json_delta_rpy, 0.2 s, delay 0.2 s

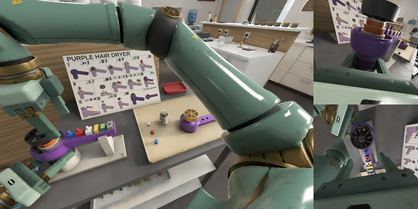R 509 -1 195, -2 -1 -100, 93 -36 -1, 78. L 532 43 66, 40 -91 -8, -92 -40 0, 53. Base. Head -42 39. Camera 191 -57 410, 58 -52 -62, -67 -75 0

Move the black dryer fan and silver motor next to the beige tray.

{"right": {"position": {"x": 3.8, "y": 10.4, "z": -13.7}}, "left": {"grip": 0.40}}
